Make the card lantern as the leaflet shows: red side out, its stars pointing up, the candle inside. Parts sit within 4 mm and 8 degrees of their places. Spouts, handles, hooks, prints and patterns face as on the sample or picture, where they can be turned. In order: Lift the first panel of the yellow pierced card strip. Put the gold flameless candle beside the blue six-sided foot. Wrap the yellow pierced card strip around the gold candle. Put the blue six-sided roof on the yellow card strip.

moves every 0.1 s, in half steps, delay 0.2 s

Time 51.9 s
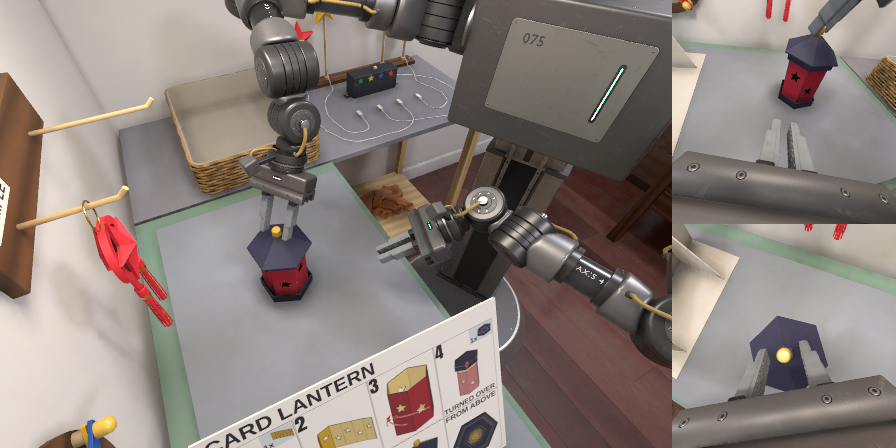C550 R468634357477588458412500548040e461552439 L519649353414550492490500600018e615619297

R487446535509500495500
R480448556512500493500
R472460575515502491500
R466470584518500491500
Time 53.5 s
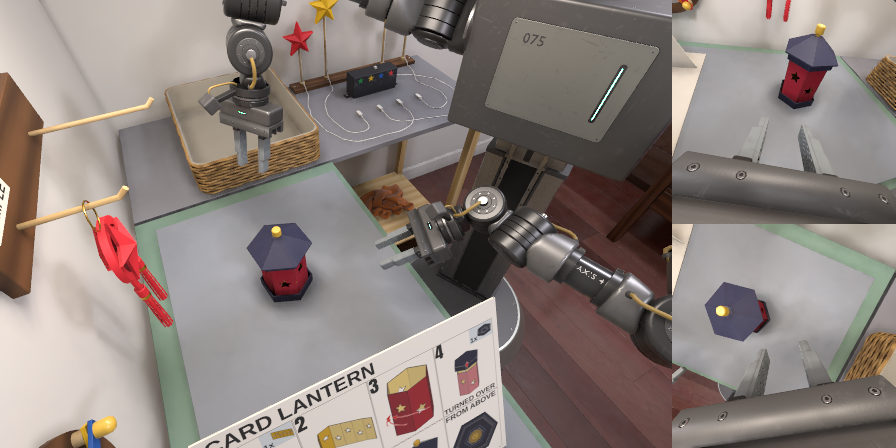C550 R457618387488597479412500548040e464544462 L519649353414550492490500600040e615619297

hold
hold
hold
hold
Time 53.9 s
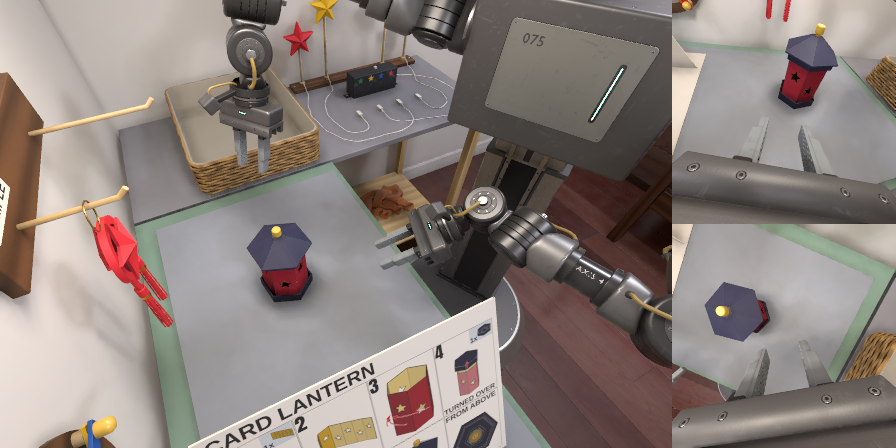C550 R457618387488597479412499548040e464544462 L519649353414550492490500600040e615619297

hold
hold
hold
hold
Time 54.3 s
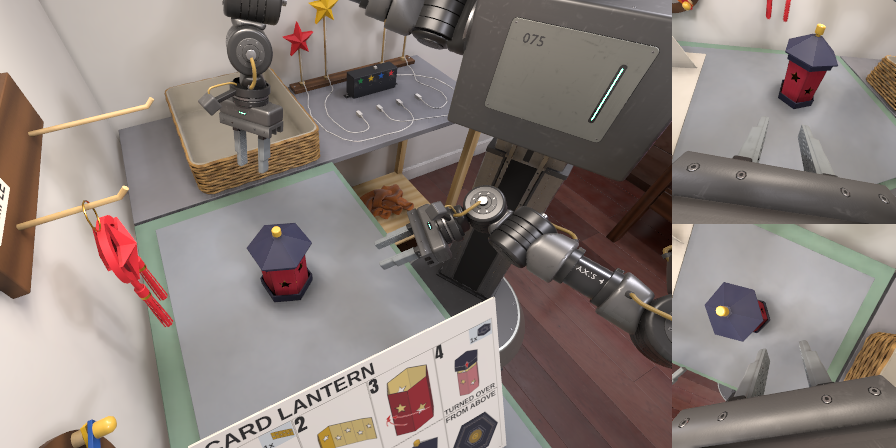C550 R457618387488597479412499548040e464544462 L519649353414550492490500600040e615619297

done
